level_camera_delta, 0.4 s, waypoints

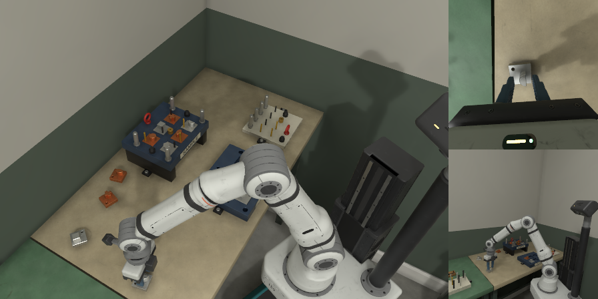R -188 1102 508, 0 100 0, 28 0 96, 35. Base. Camera 1142, 3 74 67, 100 -4 0

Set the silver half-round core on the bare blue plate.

R499510500501500500465 B500500500
